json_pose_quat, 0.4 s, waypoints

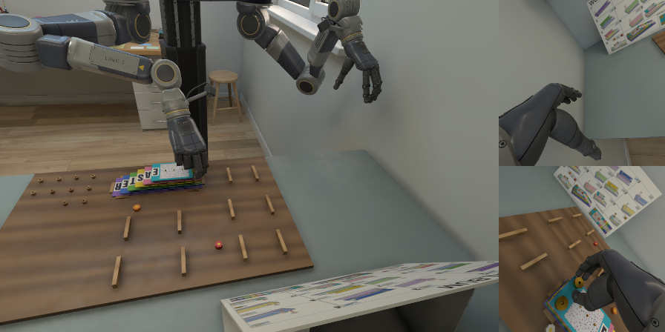R 479 -154 874, -1 -1 -100, 100 8 -1, 26, tips 15 27 124, 24 67 126, 6 68 125, -10 41 62, -22 39 55. L 495 337 1033, 4 1 -100, -99 -10 -4, 96, tips 15 12 123, 21 -106 124, 4 -106 125, -13 -107 122, -28 -104 102. Base. Camera 1000 -305 1311, -67 41 -62, 47 88 8
{"right": {"position": [0.479, -0.154, 0.874], "rotation": [0.001, 0.677, 0.736, -0.007], "gripper": 0.026, "thumb": [0.015, 0.027, 0.124], "index": [0.024, 0.067, 0.126], "middle": [0.006, 0.068, 0.125], "ring": [-0.010, 0.041, 0.062], "little": [-0.022, 0.039, 0.055]}, "left": {"position": [0.495, 0.337, 1.033], "rotation": [0.016, -0.743, 0.669, -0.011], "gripper": 0.096, "thumb": [0.015, 0.012, 0.123], "index": [0.021, -0.106, 0.124], "middle": [0.004, -0.106, 0.125], "ring": [-0.013, -0.107, 0.122], "little": [-0.028, -0.104, 0.102]}, "base": [0.000, 0.000, 0.000]}

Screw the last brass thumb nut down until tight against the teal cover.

{"right": {"position": [0.480, -0.155, 0.874], "rotation": [-0.001, 0.441, 0.898, -0.001], "index": [0.023, 0.067, 0.126], "middle": [0.007, 0.067, 0.125], "ring": [-0.010, 0.041, 0.065], "little": [-0.021, 0.039, 0.058]}, "left": {"position": [0.495, 0.337, 1.032]}, "base": [0.000, 0.000, -0.001]}
